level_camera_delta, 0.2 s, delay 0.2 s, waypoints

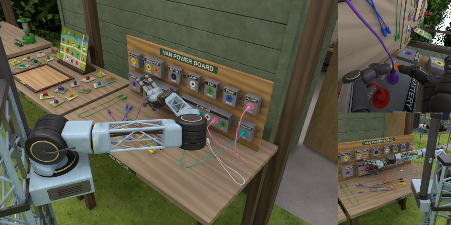R -122 877 1521, -49 41 77, -31 -91 28, 18, tips 0 -22 158, 30 124 157, 0 19 160, -30 125 157. Base. Camera 985, 0 54 84, 100 -1 0

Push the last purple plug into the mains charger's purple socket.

R458482428500500500506t500496500i500501499m500504500r500500500 B500500500
